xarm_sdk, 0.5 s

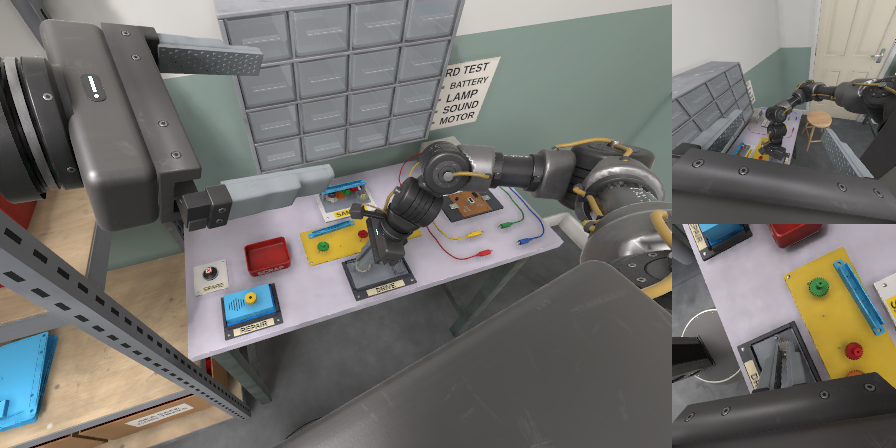R 431 -267 37, 16 39 -91, 93 -37 0, 9. L 321 -92 525, 11 -95 -30, -96 -3 -27, 110. Camera 117 -35 660, 55 -29 -78, -46 -89 0
right.set_servo_cartesian([430.9, -266.6, 36.7, 179.9, -24.9, 68.6])
right.set_gripper_position(67)
left.set_servo_cartesian([321.1, -91.7, 525.3, -137.9, -66.1, -127.8])
left.set_gripper_position(850)

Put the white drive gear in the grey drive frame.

right.set_servo_cartesian([430.9, -266.8, 24.0, 179.9, -25.0, 68.6])
right.set_gripper_position(0)
left.set_servo_cartesian([321.1, -91.8, 525.3, -137.8, -66.1, -127.8])
